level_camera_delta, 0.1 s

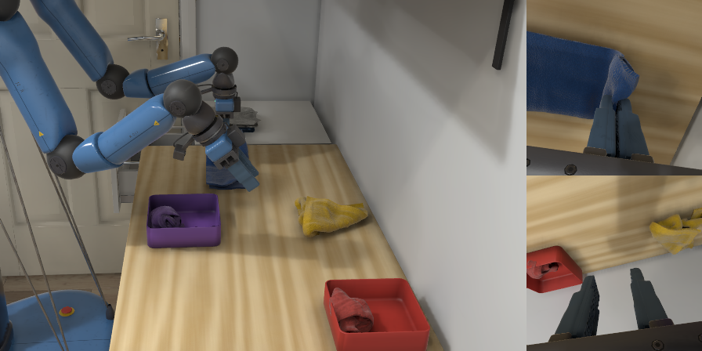R -6 597 1242, 62 78 7, -4 -5 100, 37. L -89 709 1752, 0 100 5, -10 -5 99, 7. Base. Camera 1590, 1 43 90, 100 -3 0

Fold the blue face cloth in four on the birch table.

R500500500 L503501471511500501498 B500500500
